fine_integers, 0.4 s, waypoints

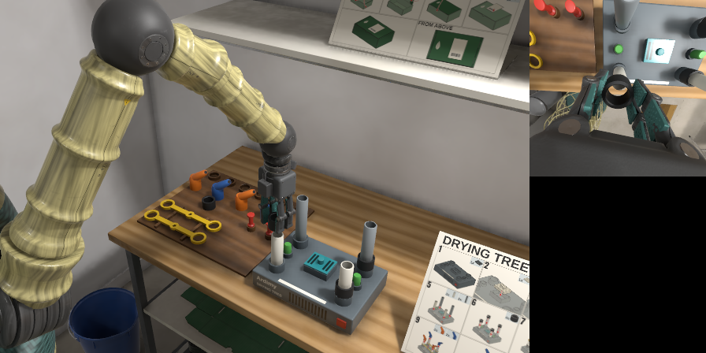R 636 -395 221, 0 0 -100, -25 -97 0, 42. Camera -210 -932 988, 70 47 -54, 56 -83 0
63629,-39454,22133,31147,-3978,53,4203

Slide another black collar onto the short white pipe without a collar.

63484,-39879,20743,31093,-3965,36,3629
